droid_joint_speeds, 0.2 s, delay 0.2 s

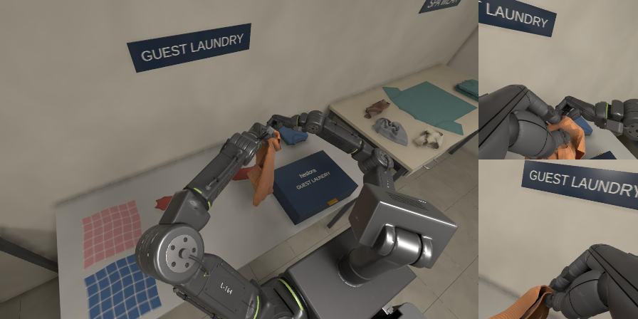R joints 81 54 -62 99 78 -47 45, 620 -157 476, 22 57 -79, 94 11 33, 0, tips 14 37 104, 19 45 106, 3 37 105, -11 38 102, -24 40 91. L joints 146 31 -120 106 126 -19 78, 481 -61 609, -12 -82 -56, -99 15 0, 0, tips 15 -40 103, 20 -49 107, 2 -41 105, -10 -38 103, -23 -40 91. Torso joints 832. Base. Camera 86 314 1116, 54 -34 -77, -49 -87 5

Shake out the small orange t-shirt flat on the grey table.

[0.10, -0.07, 0.09, -0.24, 0.41, -0.19, -0.92, 1.00, 0.000, 0.000, 0.000, 0.000, 0.000, 0.000, 0.000, 0.000, 0.000, 0.000, 0.000, 0.000, 0.000, 0.000, 0.000, -0.08, -0.02, 0.11, 0.12, -0.01, 0.07, -0.01, 1.00, 0.000, 0.000, 0.000, 0.000, 0.000, 0.000, 0.000, 0.000, 0.000, 0.000, 0.000, 0.000, 0.000, 0.000, 0.000, 0.000, 0.000, 0.000, 0.00]
